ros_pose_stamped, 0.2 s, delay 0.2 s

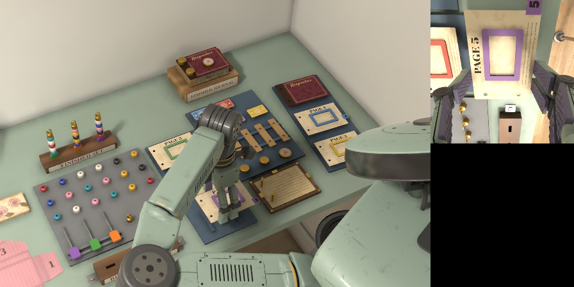R 580 -70 63, 0 0 -100, -93 36 0, 80. Base. Camera -27 692 1328, 42 -52 -74, -76 -64 2
pose: {position: {x: 0.5796, y: -0.0705, z: 0.0630}, orientation: {x: -0.565, y: 0.825, z: 0.001, w: 0.001}}
gripper: {position: 0.0804}
base: {forward: 0.0000, left: 0.0000, turn_left: 0.000}

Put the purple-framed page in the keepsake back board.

pose: {position: {x: 0.5440, y: -0.1638, z: 0.0707}, orientation: {x: -0.565, y: 0.825, z: 0.001, w: 0.000}}
gripper: {position: 0.0759}
base: {forward: -0.0001, left: 0.0001, turn_left: 0.000}
